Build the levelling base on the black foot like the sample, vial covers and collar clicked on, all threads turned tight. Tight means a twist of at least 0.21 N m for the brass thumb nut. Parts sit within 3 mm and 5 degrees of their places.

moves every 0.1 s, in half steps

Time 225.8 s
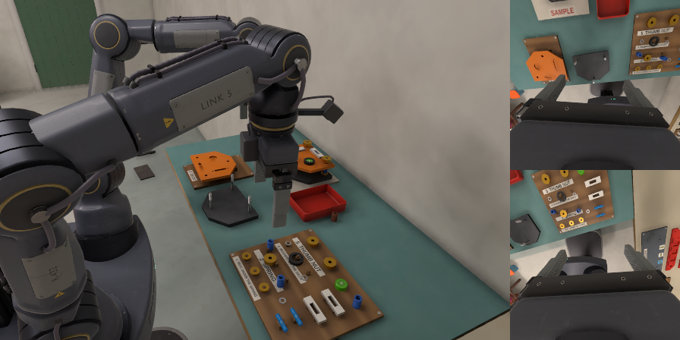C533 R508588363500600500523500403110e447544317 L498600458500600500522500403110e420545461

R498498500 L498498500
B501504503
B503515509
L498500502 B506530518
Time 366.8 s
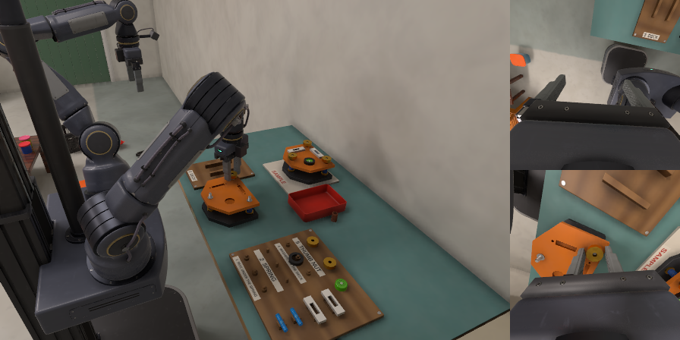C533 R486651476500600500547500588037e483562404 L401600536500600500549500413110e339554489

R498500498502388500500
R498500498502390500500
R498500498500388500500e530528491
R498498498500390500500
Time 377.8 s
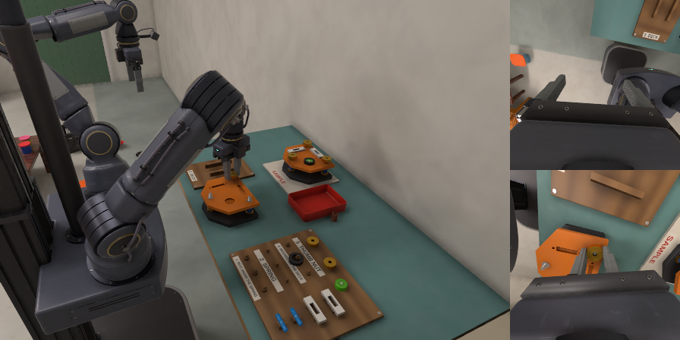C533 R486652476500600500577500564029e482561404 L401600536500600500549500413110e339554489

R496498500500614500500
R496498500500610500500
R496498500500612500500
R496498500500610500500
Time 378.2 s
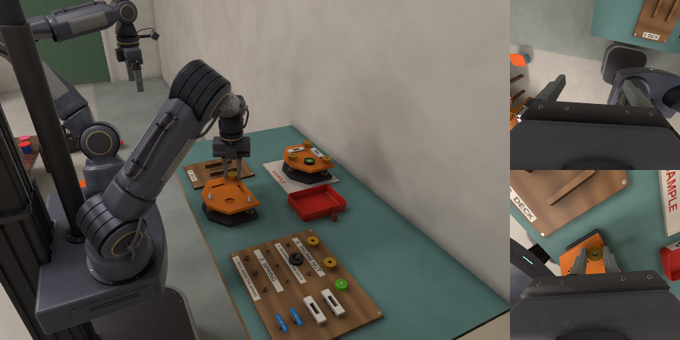C533 R486652476500600500600500492029e476557407 L401600536500600500549500413110e339554489

R498498500500614500500
R498498500500614500500
R498498500500612500500
R498498500500610500500
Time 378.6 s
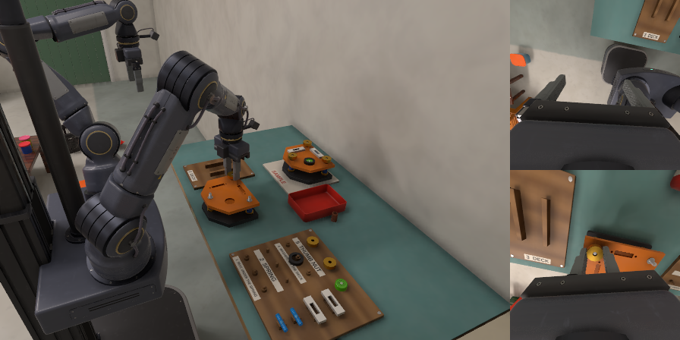C533 R486652476500600500563500423029e470554410 L401600536500600500549500413110e339554489

R498498500500610500500
R498498500500612500500e478492513
R498498500500610500500
R498498500500590500500
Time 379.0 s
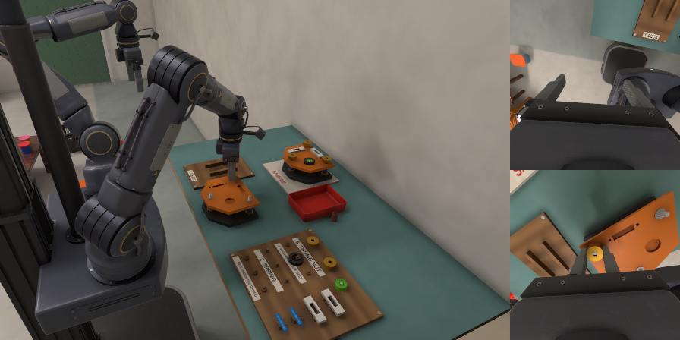C533 R486652476500600499492499400029e465552413 L401600536500600500549500413110e339554489

R498498500502570500500
R498498500502548500500
R498498500502534500500
R498498500502524500500
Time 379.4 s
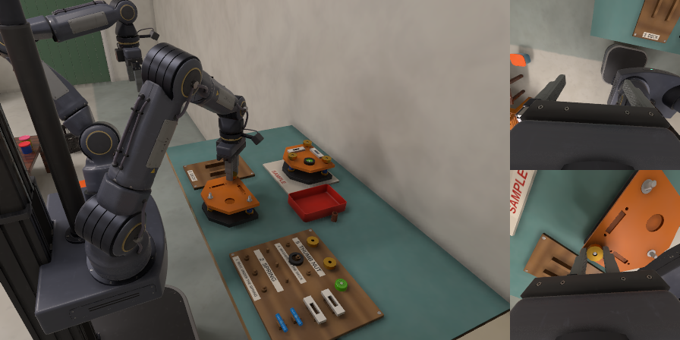C533 R486652476500600499462500408029e462551414 L401600536500600500549500413110e339554489

R498498500502518500500
hold
hold
hold
R498498500500502500510
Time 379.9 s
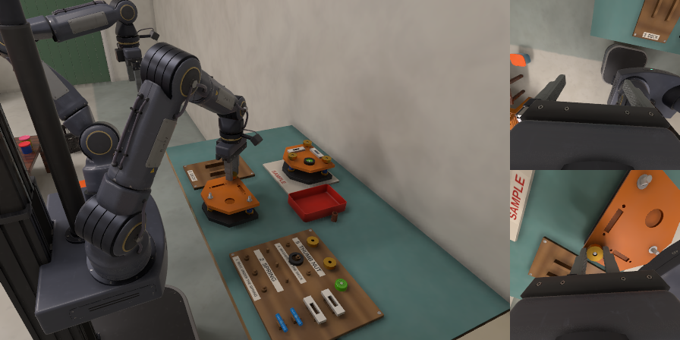C533 R486652476500600499457500410029e461551415 L401600536500600500549500413110e339554489

R498498500500502500508
hold
hold
hold
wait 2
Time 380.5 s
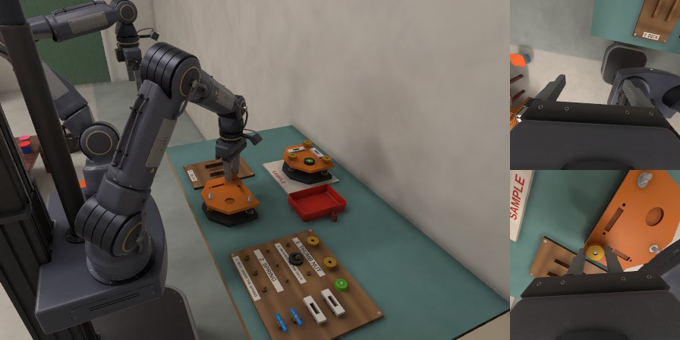C533 R485652476500600499456499410037e461551415 L401600536500600500549500413110e339554489

hold
hold
hold
R500498496
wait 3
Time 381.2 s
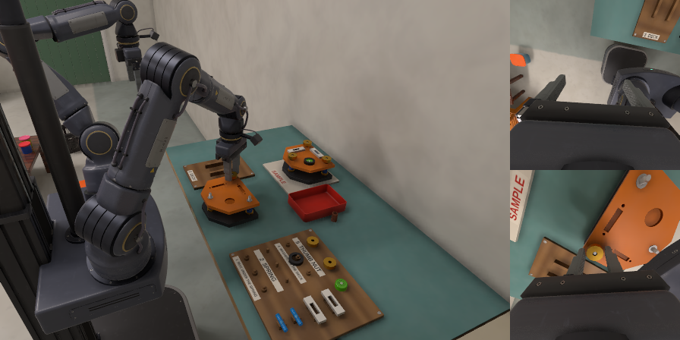C533 R486651476500600499456499410037e461551415 L401600536500600500549500413110e339554489

R500486498502500500500
R502472496
R515462483502490500500
R529462465500480500504
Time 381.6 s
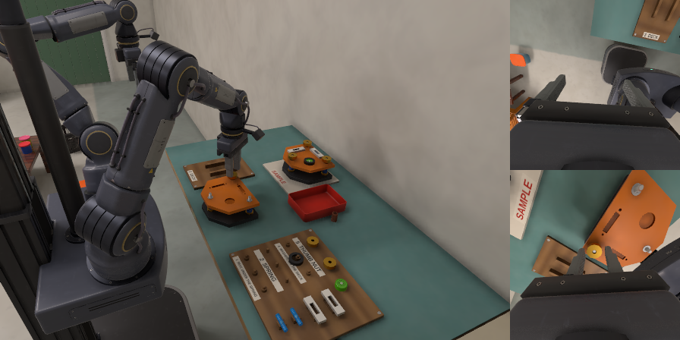C533 R488646474500600500460500408037e461550412 L401600536500600500549500413110e339554489

R548478448500470500500
R558494438500464500500
R562504432500460500500
R562502432500460500500
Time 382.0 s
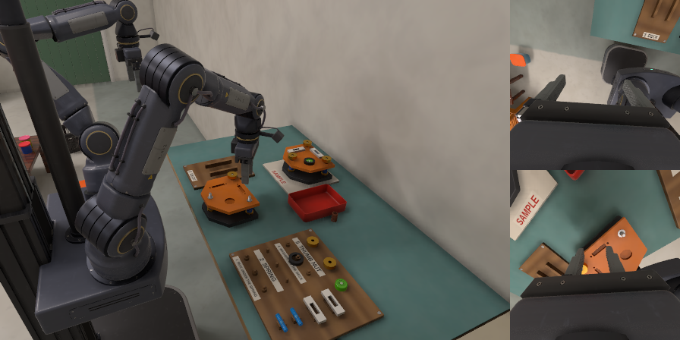C533 R499645462500600500484500401041e465549403 L401600536500600500549500413110e339554489

R565502430500460500500
R562502432500460500500
R560504434500460498500
R562506432500460498500
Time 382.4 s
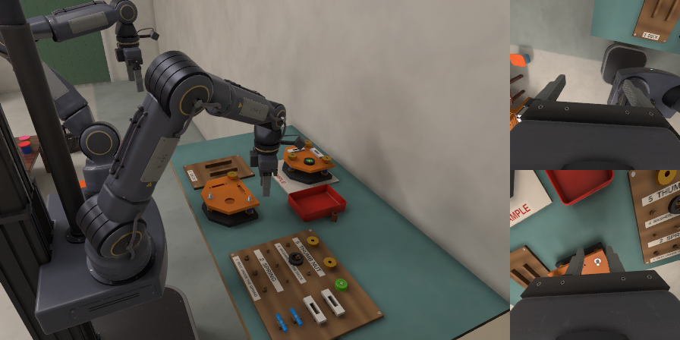C533 R512646448500600501513501401041e469550394 L401600536500600500549500413110e339554489

R562510432500460500500
R562514434500460500500
R562516432500458500500
R562516434500460498500
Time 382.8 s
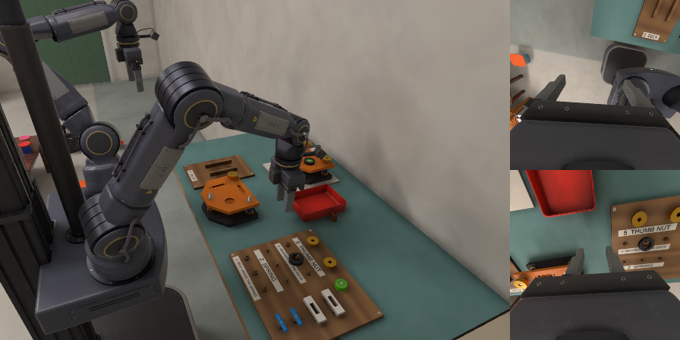C533 R525649435499600501540501408041e474553388 L401600536500600500549500413110e339554489

R562518432500460498500
R560518434500460500500
R560518434498460500500
R554516442498464500500
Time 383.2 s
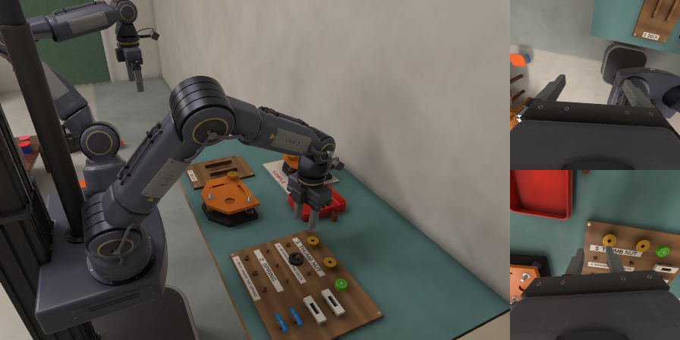C533 R538653422499600500564501423041e480557383 L401600536500600500549500413110e339554489

R540518457500474498500
R521520475500486498500
R506512492
R500504498500498500500
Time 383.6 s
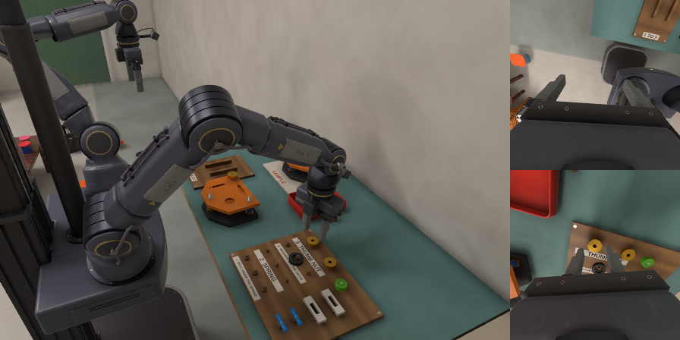C533 R542656417500600500571500429041e483560381 L401600536500600500549500413110e339554489

R498500500
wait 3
R498498500
R498498502
hold
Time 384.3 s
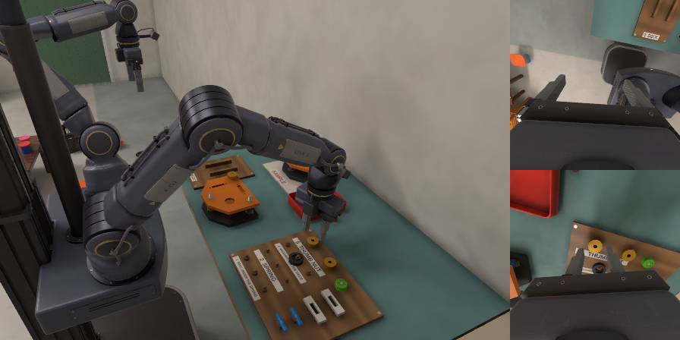C533 R542656417499600500571501429041e483560381 L401600536500600500549500413110e339554489

R498498500
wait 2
R498508498
R498518498
R498532498
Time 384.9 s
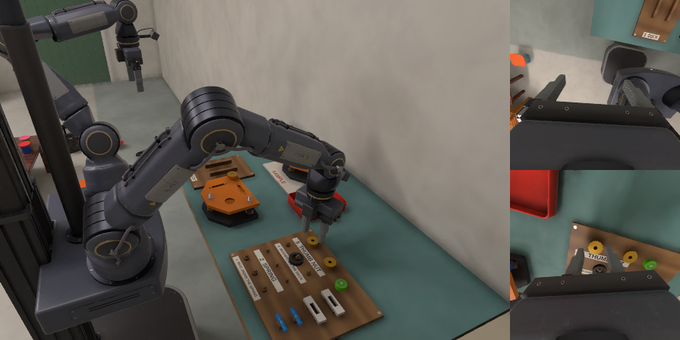C533 R542659417499600500571501430041e484561382 L401600536500600500549500413110e339554489

R498538498
R498532498
R498522498
hold
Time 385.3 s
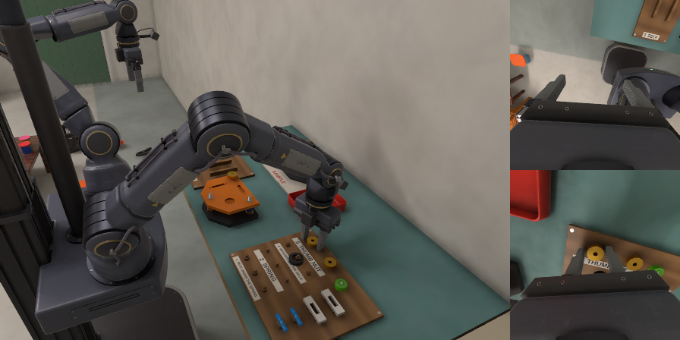C533 R542665417499600500571501430041e486563382 L401600536500600500549500413110e339554489

R498502498
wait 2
R498498500500502500479
hold
R500498500500500500500
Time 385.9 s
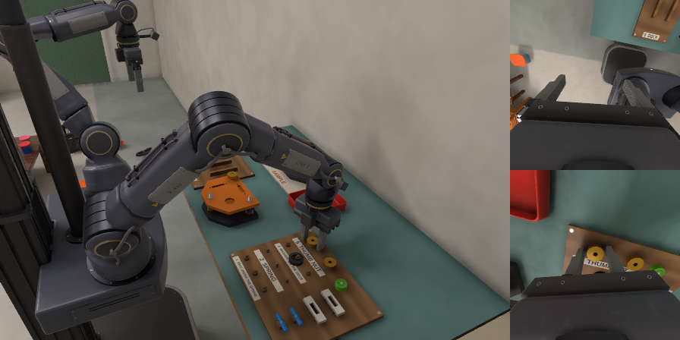C533 R542665417499600500570501429037e487563383 L401600536500600500549500413110e339554489

hold
hold
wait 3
R498488498
R496474498
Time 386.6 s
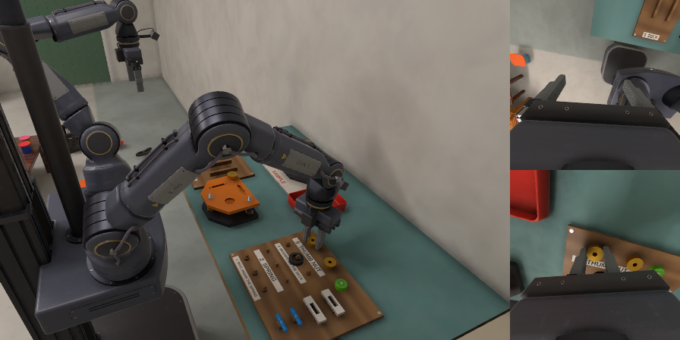C533 R542664417499600500571501429030e486563383 L401600536500600500549500413110e339554489

R494452500500498500500
R488436504500494500500
R472438513500482500500
R451450524500470500500
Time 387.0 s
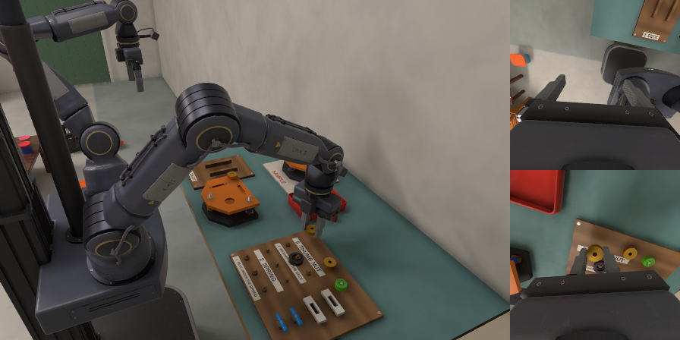C533 R540653418499600500574501433030e481558381 L401600535500600500549500413110e339554489

R439468528500464500500
R437480528500462500500
R437486528500462500500
R439486528500462500500
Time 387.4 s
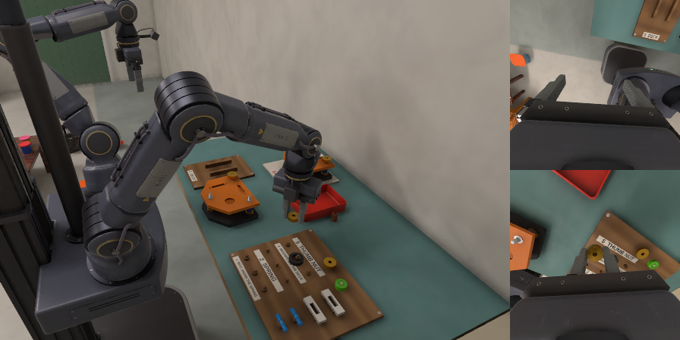C533 R527649424500600500589500455030e475554379 L401600536500600500549500413110e339554489

R437484530500462500500
R437484528500462500500
R439486528500462502500
R439486528500462502500
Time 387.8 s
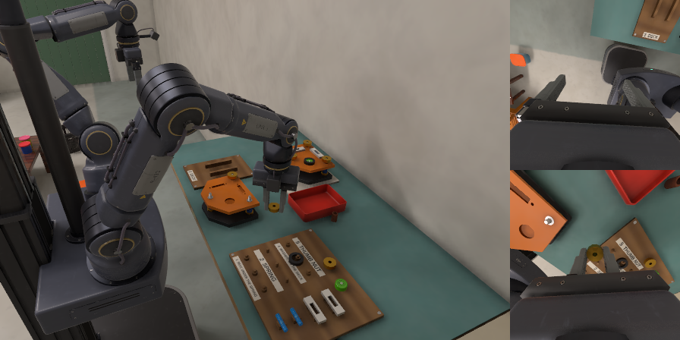C533 R515646430500600500598500481030e469551378 L401600536500600500549500413110e339554489

R439486528500462500500
R437484528502462500500
R437484528500464500500
R439486528500464500500
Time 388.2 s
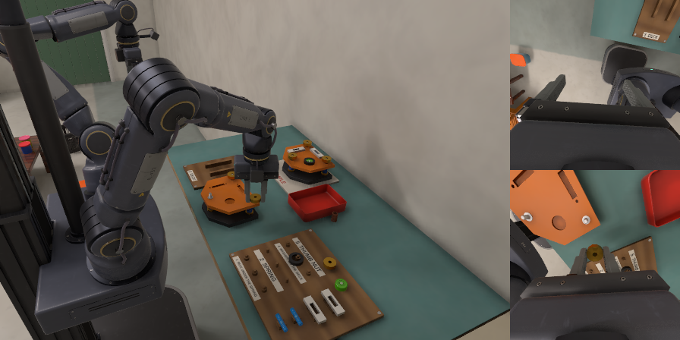C533 R502643436500600500600500508030e465549377 L401600536500600500549500413110e339554489

R439486528500462500500
R439486528500462502500
R439486528500462502500
R439484530500462500500
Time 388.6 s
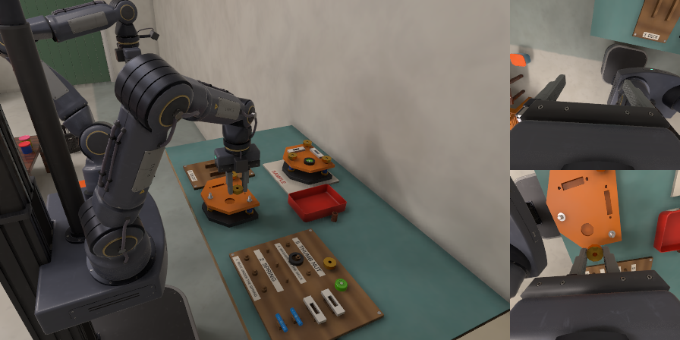C533 R490640442500600499594501534030e463547378 L401600536500600500549500413110e339554489

R437484528500462500500
R437484528500462500500
R439486526502464502500
R441488526502464502500
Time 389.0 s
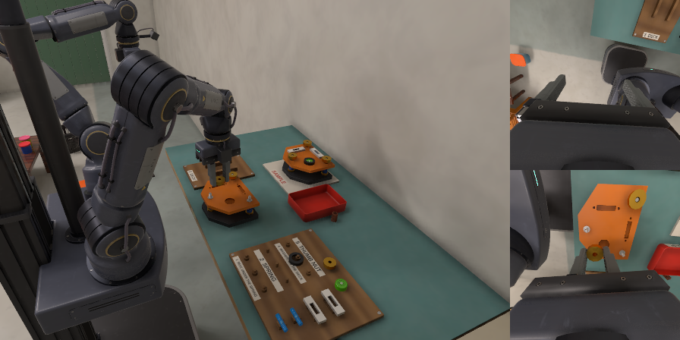C533 R477637448500600499581501558030e461546379 L401600536500600500549500413110e339554489

R457498519500474500500
R474508511500476500500
R490508504500454500500
R498504500500430500500e520510497
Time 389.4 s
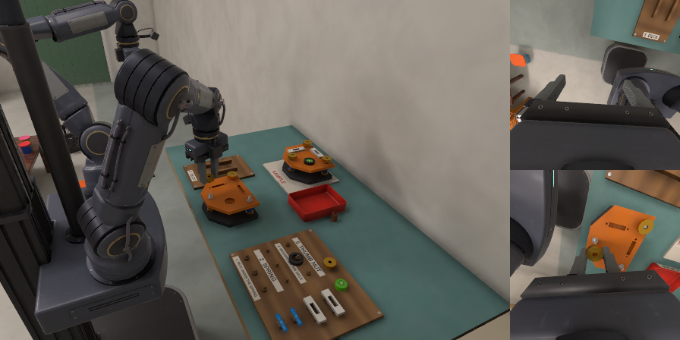C533 R471638451500600499565501576030e462547381 L401600536500600500549500413110e339554489

R500500500500444500500
R500500498500474500500
R500498498
hold
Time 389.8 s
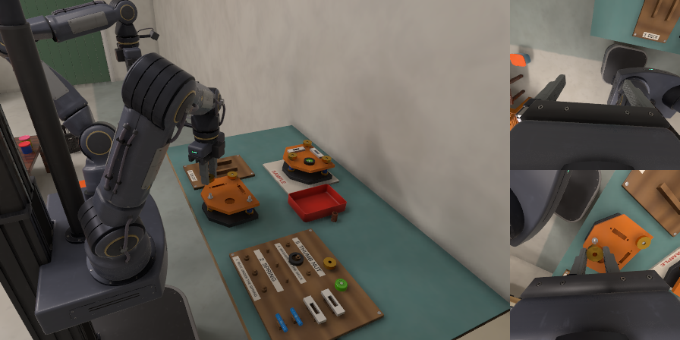C533 R471638451500600499543501590030e464548381 L401600536500600500549500413110e339554489

R500500498
R498508498
R498520498
R500534498
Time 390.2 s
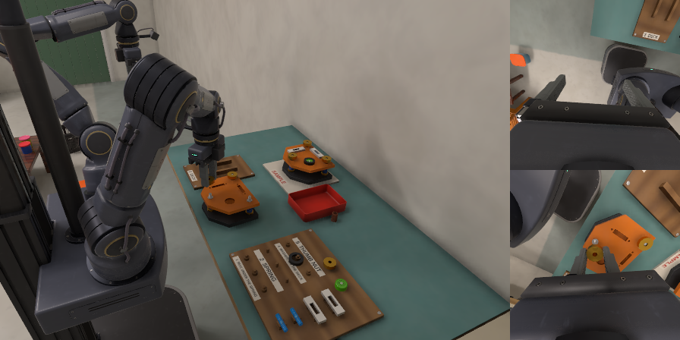C533 R471641451500600499544501590030e465548381 L401600536500600500549500413110e339554489

R502544496
R500538496
R500526498
R498518498
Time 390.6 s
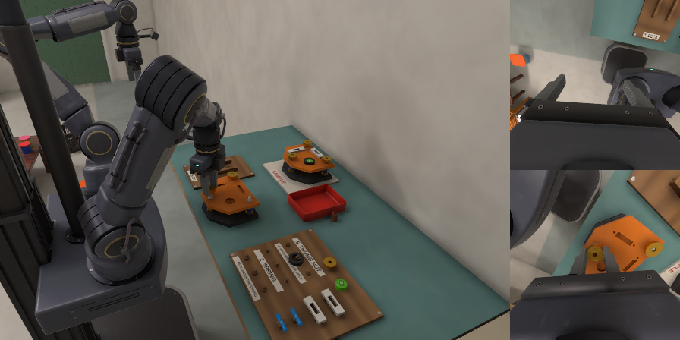C533 R471648451500600499544501590030e468549384 L401600536500600500549500413110e339554489

R498516498
R500512500
R498510500
R498506498
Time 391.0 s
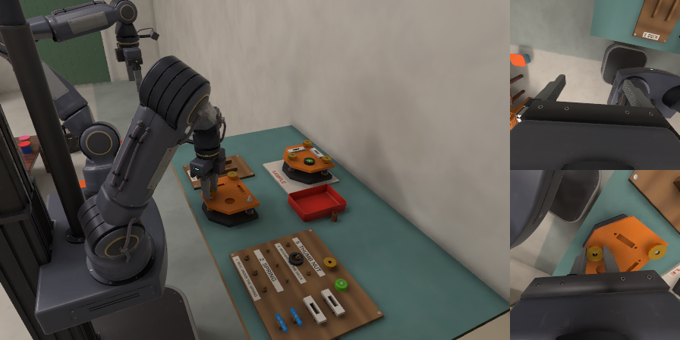C533 R471651451500600499544501590029e469550385 L401600536500600500549500413110e339554489

R498504498
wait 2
R498504498500544500500
R498504498500590500500
R498504498500614500500
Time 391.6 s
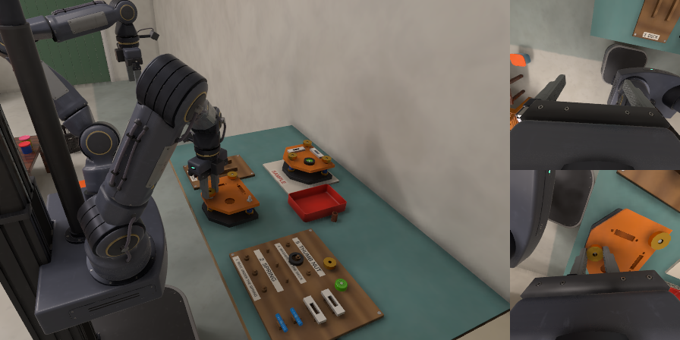C533 R471651451500600499568500574029e468549386 L401600536500600500549500413110e339554489

R498504498502614500500
R498504498502614500500
R498504498500616500500
R498504498500616500500
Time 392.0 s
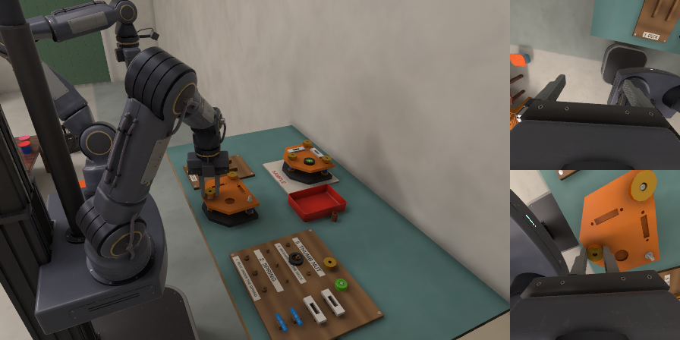C533 R471651451500600500600500502029e463547388 L401600536500600500549500413110e339554489

R498504498500614500500
R498504498500616500500
R498504498500618500500
R498502498500618500500
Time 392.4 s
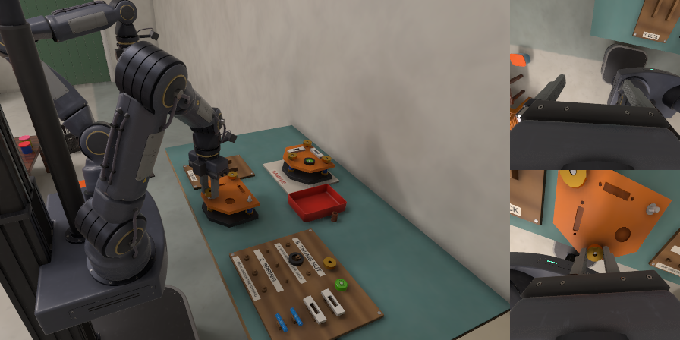C533 R471651451500600500571500430029e459545390 L401600536500600500549500413110e339554489

R500502498500616500500
R500502498500616500500
R500502498500614500500
R500502498500616500500
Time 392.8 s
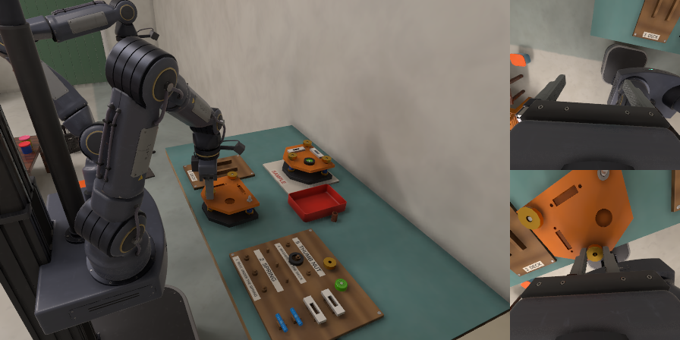C533 R471651451500600500499500400029e455544392 L401600536500600500549500413110e339554489

R500502498500616500500
R500502498500614500500
R500502498500614500500
R500502498500616500500
